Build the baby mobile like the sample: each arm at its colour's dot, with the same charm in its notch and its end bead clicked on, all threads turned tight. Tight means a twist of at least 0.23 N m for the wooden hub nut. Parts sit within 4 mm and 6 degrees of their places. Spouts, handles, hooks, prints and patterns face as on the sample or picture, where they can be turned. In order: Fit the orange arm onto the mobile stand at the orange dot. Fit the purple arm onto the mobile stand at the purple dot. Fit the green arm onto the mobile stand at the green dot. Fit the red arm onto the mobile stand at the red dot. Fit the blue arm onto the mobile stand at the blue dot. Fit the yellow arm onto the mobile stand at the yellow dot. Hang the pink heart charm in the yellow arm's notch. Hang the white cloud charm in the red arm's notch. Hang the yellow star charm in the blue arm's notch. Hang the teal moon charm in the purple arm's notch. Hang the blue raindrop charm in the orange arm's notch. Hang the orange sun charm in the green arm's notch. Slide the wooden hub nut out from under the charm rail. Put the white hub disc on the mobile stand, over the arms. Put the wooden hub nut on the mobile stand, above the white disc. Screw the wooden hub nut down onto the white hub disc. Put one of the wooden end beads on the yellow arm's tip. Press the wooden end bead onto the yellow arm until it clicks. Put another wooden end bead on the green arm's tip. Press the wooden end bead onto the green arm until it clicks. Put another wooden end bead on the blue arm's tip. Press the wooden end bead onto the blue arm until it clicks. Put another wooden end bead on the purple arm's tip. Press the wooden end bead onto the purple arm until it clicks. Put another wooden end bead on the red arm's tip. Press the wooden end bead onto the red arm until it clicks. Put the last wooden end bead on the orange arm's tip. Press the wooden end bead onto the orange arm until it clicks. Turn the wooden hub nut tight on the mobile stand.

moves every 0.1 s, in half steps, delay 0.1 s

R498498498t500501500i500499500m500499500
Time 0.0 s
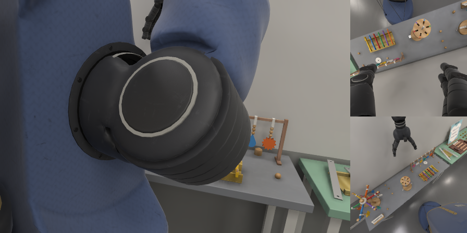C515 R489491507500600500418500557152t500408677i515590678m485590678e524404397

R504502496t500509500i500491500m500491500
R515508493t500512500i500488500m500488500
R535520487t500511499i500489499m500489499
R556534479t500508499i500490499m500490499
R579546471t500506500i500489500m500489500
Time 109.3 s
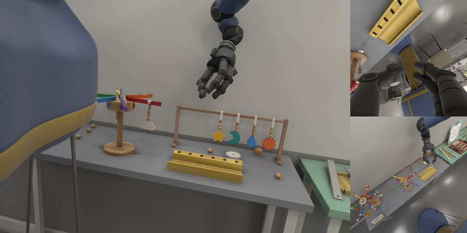C515 R531535461459572445545464418024t500476676i515523678m485522678e581412410

R567530556502576500500
R562528574502580500500
R548522590502576500500e563594421
R533516601504570502500e546584438
R519512602504562500500e530574456
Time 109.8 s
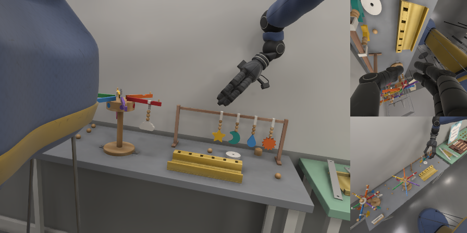C515 R546542478434572478491464407024t500476676i515523678m485522678e598431391

R514512592504554500500e519566467
R506512567504538500500
R502512542504524500500
R496512520504512498500
R493512507
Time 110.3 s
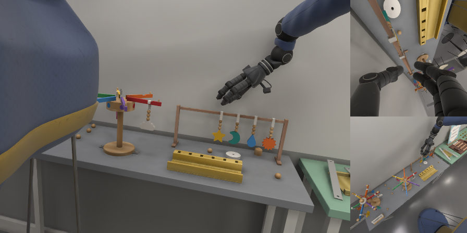C515 R551547499431572507455464419024t500476676i515523678m485522678e603445384

R494506501
R494502499
hold
hold
hold
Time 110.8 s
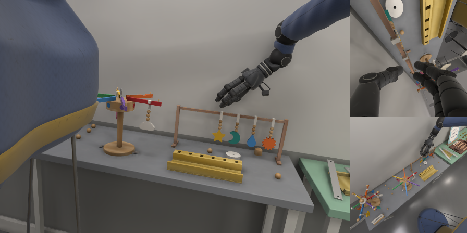C515 R551549500431572509453465419024t500476676i515523678m485522678e603446383

hold
hold
hold
hold
hold
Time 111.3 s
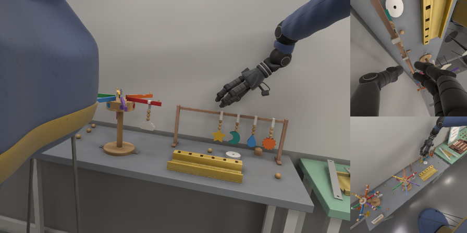C515 R551549500431572509453465419024t500476676i515523678m485522678e603446383

hold
hold
R498502500
R498508500
R496516500
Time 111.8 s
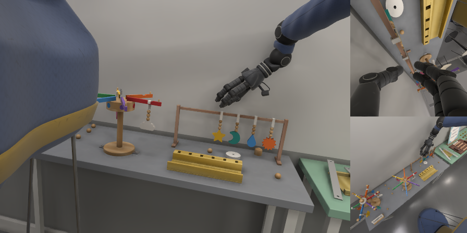C515 R551549500431572509453465419024t500476676i515523678m485522678e603447383

R496522498
R496526498
R498524498t500503500i500496500m500497500
R498518500t500504500m500496500
R498510498t500504500i500496500m500496500
